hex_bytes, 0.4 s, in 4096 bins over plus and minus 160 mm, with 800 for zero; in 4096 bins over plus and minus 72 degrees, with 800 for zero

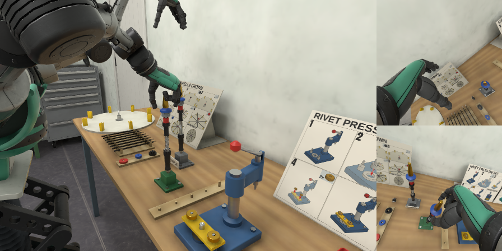R -72 179 741, -10 94 32, 96 0 28, 32, tips 15 14 124, 15 79 125, 6 43 74, -10 41 65, -22 39 59. L -69 -66 1011, 0 100 0, -90 0 -44, 96, tips 15 12 123, 21 -106 124, 4 -106 125, -13 -107 122, -28 -104 102. Base. Camera 468, 0 32 95, 100 1 0

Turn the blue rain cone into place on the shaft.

7B87F78BB8058047F2A9D800800800800800800800800800800800800800800800800800800800800800000800800800800800800800800800800800800800800800800800800
